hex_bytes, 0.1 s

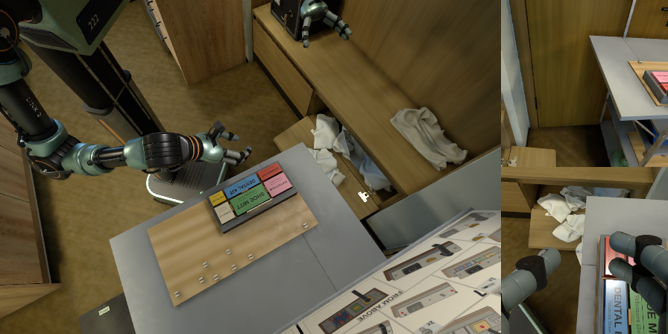R -52 611 337, 65 65 40, 56 -4 -83, 38, tips 0 -28 146, 12 27 147, -12 27 147. L 226 573 703, 31 20 -93, -94 -6 -33, 126, tips 0 75 145, 12 -74 147, -12 -74 147. Base. Camera 830, -3 91 40, 100 4 0

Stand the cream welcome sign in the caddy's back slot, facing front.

82D7368278377FF7D2B48800800800800800800800800800800800800800800800000800800800800800800800800800800800800
